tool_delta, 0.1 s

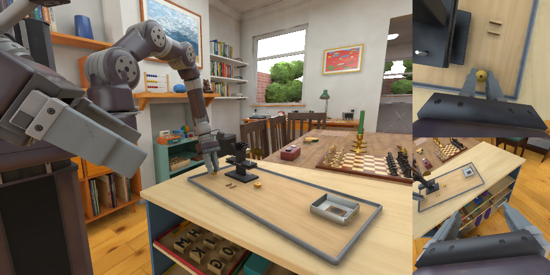R -92 49 222, 73 62 30, 36 3 -93, 94. L 23 288 799, 22 93 -30, -80 0 -60, 24. Base. Camera 326, -1 18 98, 100 3 0

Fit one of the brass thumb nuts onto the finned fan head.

R500500500500500500500 L513496470500500500495 B500500500
